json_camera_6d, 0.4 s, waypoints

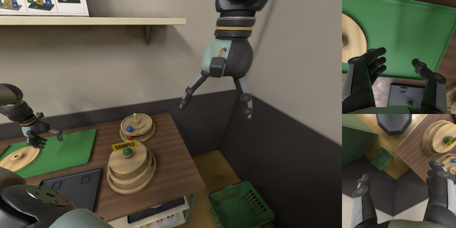R 107 -18 305, 0 80 59, -91 -25 33, 126, tips 0 -75 145, 23 74 147, 0 74 147, -23 74 147. L -634 143 649, -3 73 69, 94 -21 27, 59, tips 0 39 145, 23 -37 146, 0 -37 147, -23 -37 146. Base. Camera 606, 0 -80 -60
{"right": {"position": [0.107, -0.018, 0.305], "rotation": [-0.414, 0.541, -0.732, -0.910, -0.247, 0.332], "gripper": 0.126, "thumb": [0.000, -0.075, 0.145], "index": [0.023, 0.074, 0.147], "middle": [0.000, 0.074, 0.147], "ring": [-0.023, 0.074, 0.147]}, "left": {"position": [-0.634, 0.143, 0.649], "rotation": [-0.340, -0.656, 0.674, 0.940, -0.210, 0.269], "gripper": 0.059, "thumb": [0.000, 0.039, 0.145], "index": [0.023, -0.037, 0.146], "middle": [0.000, -0.037, 0.147], "ring": [-0.023, -0.037, 0.146]}, "base": [0.000, 0.000, 0.000]}

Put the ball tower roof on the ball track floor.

{"right": {"position": [0.107, -0.018, 0.305], "rotation": [-0.414, 0.542, -0.731, -0.910, -0.247, 0.332], "gripper": 0.126, "thumb": [0.000, -0.075, 0.145], "index": [0.023, 0.074, 0.147], "middle": [0.000, 0.074, 0.147], "ring": [-0.023, 0.074, 0.147]}, "left": {"position": [-0.777, 0.179, 0.622], "rotation": [-0.340, -0.688, 0.641, 0.939, -0.209, 0.274], "gripper": 0.059, "thumb": [0.000, 0.039, 0.145], "index": [0.023, -0.037, 0.146], "middle": [0.000, -0.037, 0.146], "ring": [-0.023, -0.038, 0.146]}, "base": [0.000, 0.000, 0.000]}
